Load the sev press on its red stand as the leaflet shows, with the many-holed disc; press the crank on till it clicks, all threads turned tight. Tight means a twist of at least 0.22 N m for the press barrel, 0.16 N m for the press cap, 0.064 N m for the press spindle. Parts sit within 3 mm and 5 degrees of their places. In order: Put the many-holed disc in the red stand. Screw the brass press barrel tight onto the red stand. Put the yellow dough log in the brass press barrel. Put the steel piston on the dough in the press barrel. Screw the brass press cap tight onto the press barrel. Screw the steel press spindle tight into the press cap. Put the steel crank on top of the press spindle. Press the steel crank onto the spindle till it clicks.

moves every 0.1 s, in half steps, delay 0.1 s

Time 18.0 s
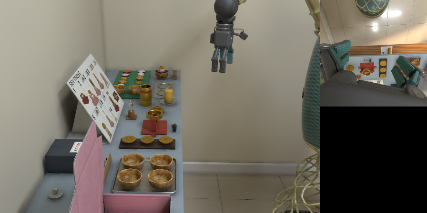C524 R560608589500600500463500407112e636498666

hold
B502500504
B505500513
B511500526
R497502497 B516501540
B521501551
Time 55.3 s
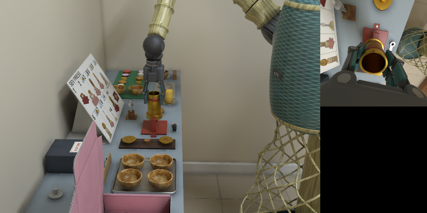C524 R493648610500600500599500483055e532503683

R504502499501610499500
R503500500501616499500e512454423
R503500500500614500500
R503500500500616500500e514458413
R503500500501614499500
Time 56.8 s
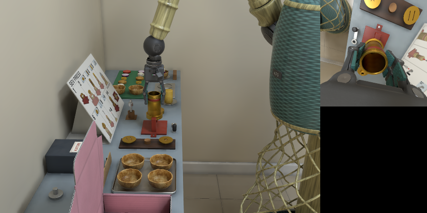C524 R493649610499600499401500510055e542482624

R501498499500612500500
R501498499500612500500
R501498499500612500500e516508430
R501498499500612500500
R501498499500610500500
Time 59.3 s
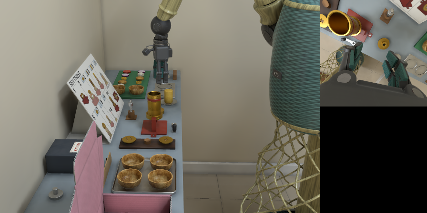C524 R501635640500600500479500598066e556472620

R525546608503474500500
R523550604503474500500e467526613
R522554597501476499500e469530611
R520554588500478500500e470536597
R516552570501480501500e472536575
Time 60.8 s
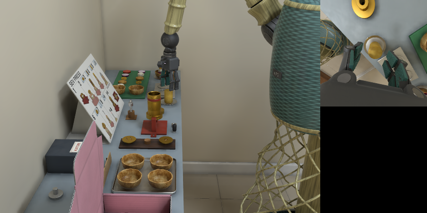C524 R511659680500600500445500583066e541486666

R494528503
R497532500
R501526499
R501514499500500500500
hold
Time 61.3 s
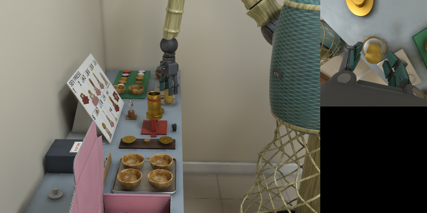C524 R510666681500600500445500583066e536491668

hold
R500500500
hold
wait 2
R500498497500500500469
hold
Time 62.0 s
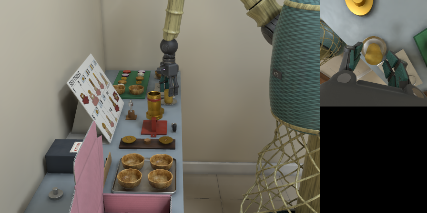C524 R510667681500600500445500583066e536492669

hold
hold
hold
hold
hold
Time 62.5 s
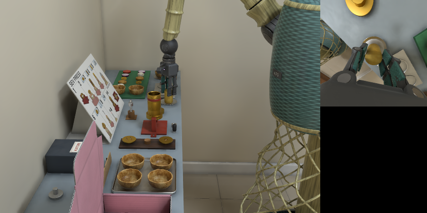C524 R510667681500600500445500583040e536492668

hold
R500494500
R500484500
R499464487500498500500
R494442467501496499500
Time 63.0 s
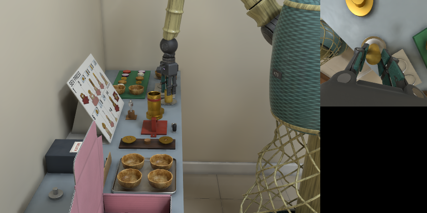C524 R509665681500600500445500583036e537491668

R489428444501492499500
R485424426500486500500
R483426417500480500500e549448432
R482428413500474500500e550454434
R480432409500470500500
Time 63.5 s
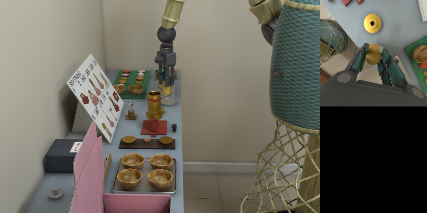C524 R506648666500600500436500577036e547478651

R479434407500466500500
R479438404499464499500
R479440404497464500500
R478444403497464500500e542478469
R479446402499464499500e535482470
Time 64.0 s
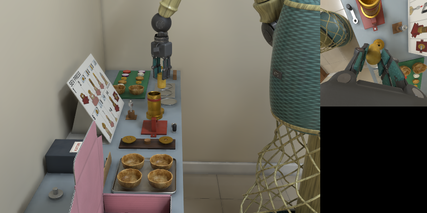C524 R500630641500600501416500554036e560468634

R478454400500466500500e525488471
R478464403499468501500e515494472
R482482413497472500500e501502477
R485504432499476499500e484510482
R489520456500482500500
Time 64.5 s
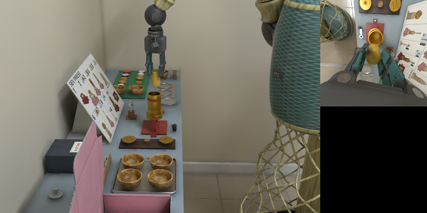C524 R495620615500600501403500526036e565466625

R494522481499490501500
R499516496497496500500
hold
hold
hold
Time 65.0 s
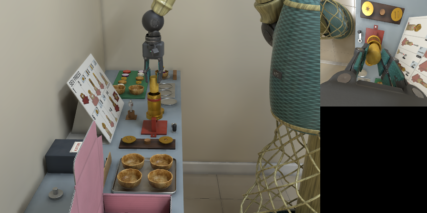C524 R493624610501600500401501517036e561468623

hold
hold
hold
hold
R500504497
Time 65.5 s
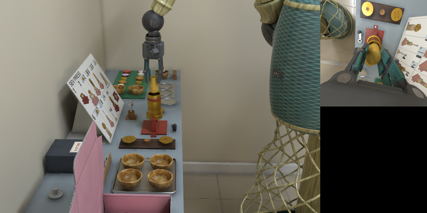C524 R493624610501600500401501517036e561468623

R501508499
R501518499
R500526500
R500536500
R500540500
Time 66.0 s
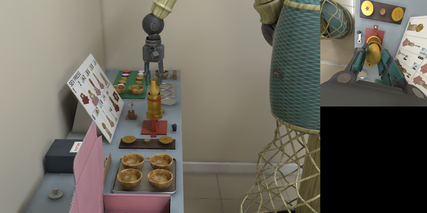C524 R493628610501600500401501517036e558470622

R501538499
R500530500
R501520501
R501510501
hold
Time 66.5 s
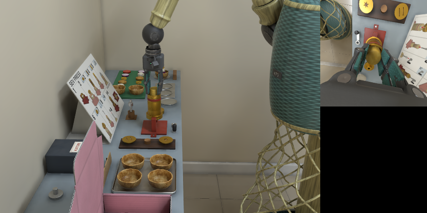C524 R493637610501600500401501517036e551475621

R501500499
hold
hold
R500500500501500501516
hold
R501498499
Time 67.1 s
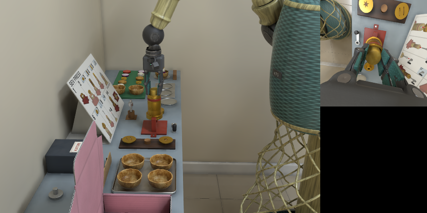C524 R493638610500600500401500517036e551475620

hold
R500498500
R499488499500496500500
R495476491500494500500
R481474465500490500500
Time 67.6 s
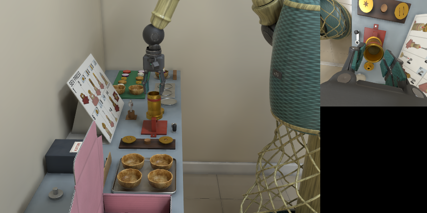C524 R493637610500600501401500516052e552474620

R464480438500484500500e495506486
R446492413500478500500e478520474
R437502400500474500500
R438508396500470500500
R438512396499468501500
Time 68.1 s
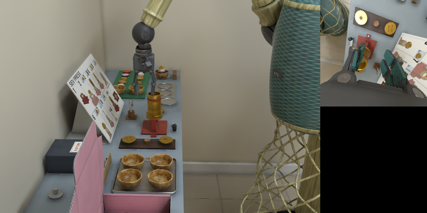C524 R482633592500600501400500500052e549478614

R437514397499466501500
R437518397497466500500
R438520396500466500500e452558469
R438520396499466501500e452562466
R437520397499466501500e455566463
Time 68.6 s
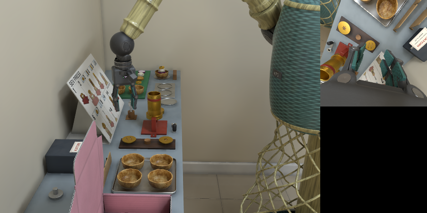C524 R465637565501600501405501469052e537491603

R438522399499466501500
R438526399497466506500
R437526397493466510500
R437528397491466514500
R437528400491466514500
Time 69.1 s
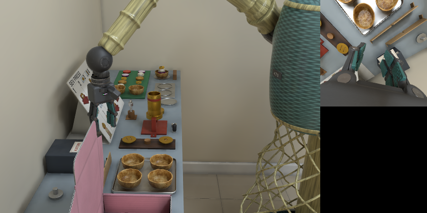C524 R447643537498600499419498441052e525510592

R438532399492466515500
R437534400492468515500e470586465
R438538399494466517500e473594465
R440540403494466517500
R444546408498468513500
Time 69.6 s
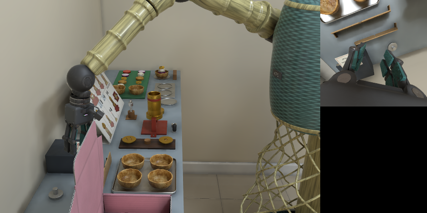C524 R430652511488599491443485419052e517533582

R449548416500472508500
R461550435501478507500
R472548455501482504500
R484536474501488504500
R492526488500492503500
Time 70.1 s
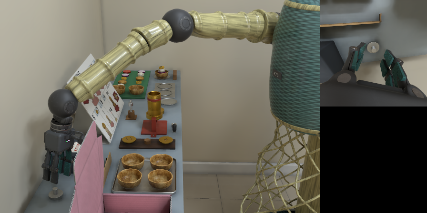C524 R418664491485598488464483408052e514566570

R497512497500496503500
hold
hold
hold
hold
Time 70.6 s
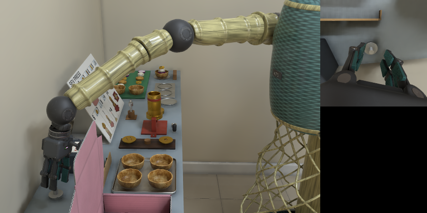C524 R417668490484598487468483407052e515572569

hold
hold
R500500503
hold
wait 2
R497508503500500500484
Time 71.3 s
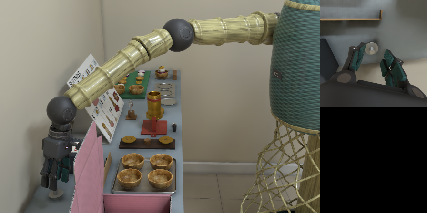C524 R417668490484598487468483407052e514571569

R494518505
R496528504
R499532501
R500524500
R500514500
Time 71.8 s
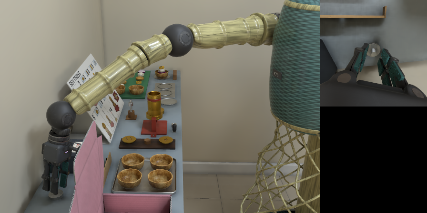C524 R416673491484598487468483407036e514576569

R500506500
hold
hold
R500498500500500500473
hold
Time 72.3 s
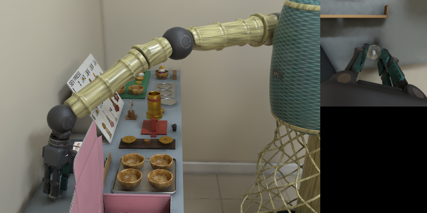C524 R416675491484598487468483407036e514578569

hold
hold
hold
R500490500
R503472503500500500496
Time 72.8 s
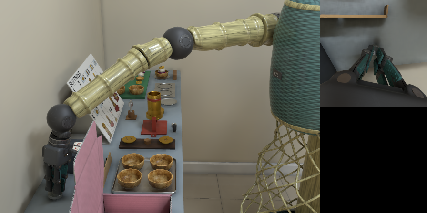C524 R416675491484598488468483407012e514578569

R508442512
R516420526500498500500e495388535
R528412548500494500500e487366562
R540416564501492499500e492360576
R550424579504490496500e502366575
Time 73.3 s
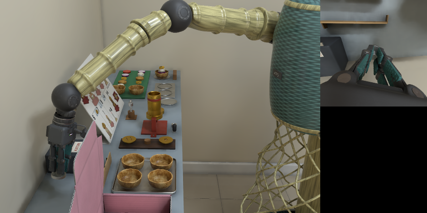C524 R420658498483598487470482406012e513556576

R559432590507488493500
R563442597510484490500
R565450601512482489500
R566458605513482488500
R566464605512484486500
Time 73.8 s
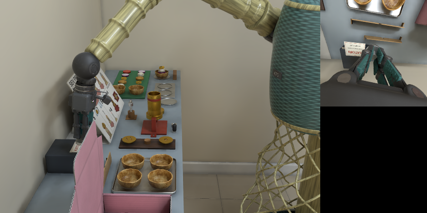C524 R437642523489599492483490402012e516523596

R566466605512484486500
R566468608512482486500
R567472610509482489500
R567476607506482495500
R569478608503482497500
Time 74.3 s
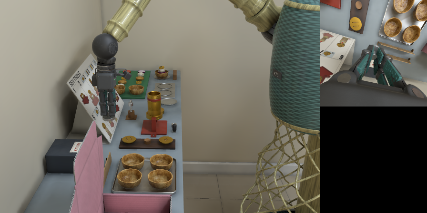C524 R455633551499600499498499400012e523503616

R569478608501482499500e535446596
R567480610501484499500
R567484610501484499500
R569488608501482499500
R569490608503482497500e543468596
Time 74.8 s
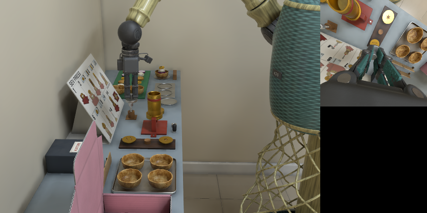C524 R474628580499600499514499401012e534488640

R566492605503484497500
R563498603501484499500
R552506585501486499500
R542512568501490499500
R525516542501494499500
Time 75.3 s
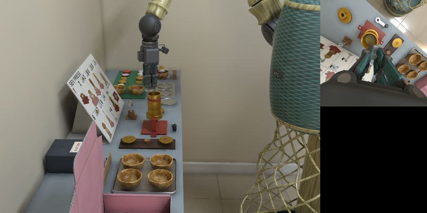C524 R490628605499600499528499404012e546481663

R513518523501496499500
R505512509e493506507
hold
hold
hold
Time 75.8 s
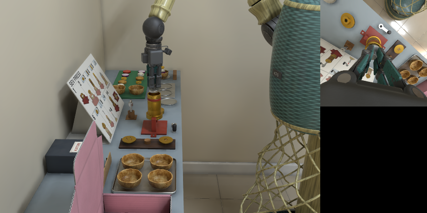C524 R493631610500600500531500405012e547481667

hold
hold
R500500500499500501500
R503500500498500504500
R503502500498500504500
R503506500498500504500
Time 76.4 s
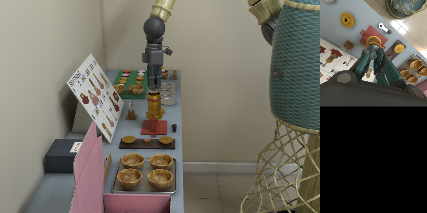C524 R493631610498600499531500405012e547481667

R501510499498500504500
R500512500498500504500
R500514500
R501514499499500501500
R501514499
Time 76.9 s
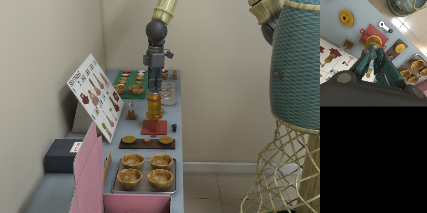C524 R493634610495600498530499405012e547481664

R500512500
R500510500
R501508499
R501506499
hold
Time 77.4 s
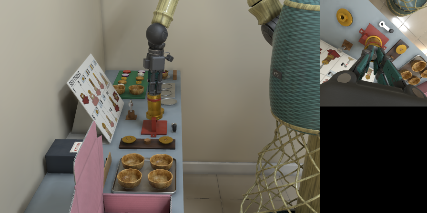C524 R493637610495600497531499405012e545482662

R500500500
hold
hold
hold
R501500499500500500540
R501500499500500500540
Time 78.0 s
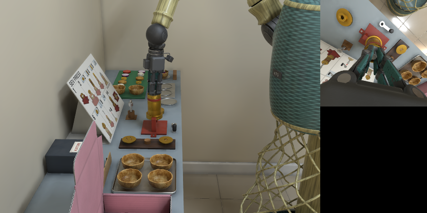C524 R493637610495600497531499405012e545482662

R500498500500500500540
R500500500500500500540
R500500500500500500536
hold
hold
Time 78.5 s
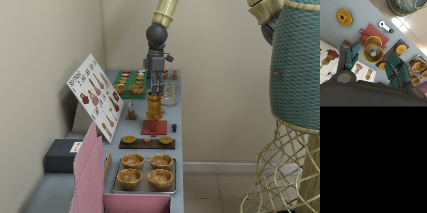C524 R493638610495600497531499405086e545482662

hold
R501492499500496500500
R500482500501490501500
R502472517501480501500
R503466544503466500500e527508587
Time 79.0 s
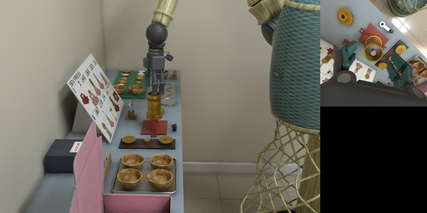C524 R493636610495600497534499406089e546481663

R503478574503450500500
R504504598504434496500
R504532603506422495500
R502550599506414495500e500576623
R504566589504410496500e494584607
